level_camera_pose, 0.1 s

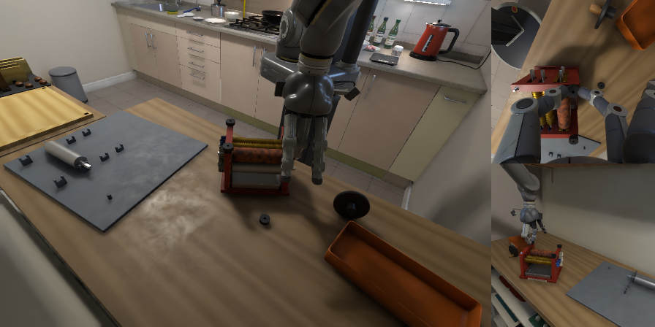R 137 317 451, 0 100 0, -6 0 -100, 17, tips 0 -21 175, 30 126 156, 0 19 177, -30 126 156. Base. Camera 480, 4 65 76, 100 -7 0
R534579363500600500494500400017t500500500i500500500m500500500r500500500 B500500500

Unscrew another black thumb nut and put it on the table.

R534579363500600500538500408002t500526488m500460478r500499501
